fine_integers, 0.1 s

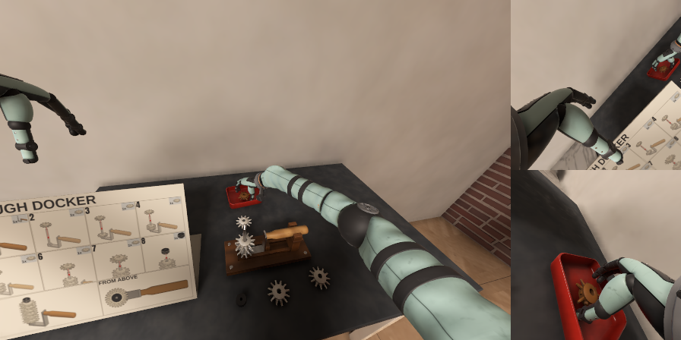R 719 -56 25, 15 15 -98, 68 70 21, 58, tips 12 4 105, 20 74 106, 6 74 105. L 489 275 396, 0 0 -100, -100 0 0, 81, tips 13 10 103, 18 -89 104, 3 -90 105. Base. Camera 186 -12 531, 81 -13 -58, -14 -99 3
71857,-5575,2535,11440,28238,3055,5763,1237,379,10498,1973,7407,10557,573,7396,10534,48921,27515,39648,22218,-22172,16,8060,1270,1034,10331,1783,-8905,10425,345,-8954,10524,0,0,0

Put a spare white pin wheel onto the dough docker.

71958,-5586,4023,11441,28238,3054,5762,1252,320,10495,1969,7431,10556,568,7421,10536,48921,27507,39651,22219,-22171,2,8060,1270,1034,10331,1783,-8905,10425,345,-8954,10524,-7,-1,0
